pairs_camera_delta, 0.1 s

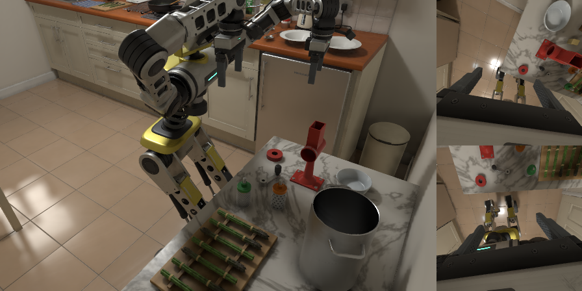R 36 -207 936, 1 81 58, -42 53 -73, 110. L 327 -242 1081, 1 81 58, -42 53 -73, 110. Base. Camera 1539, -1 -81 -58

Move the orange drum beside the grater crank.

R: position x=+2 y=+3 z=-1 rotation rx=+0.0 ry=+0.8 rz=+0.6 | L: position x=+0 y=+0 z=+0 | base forward=+0 left=+0 turn_left=+0.0
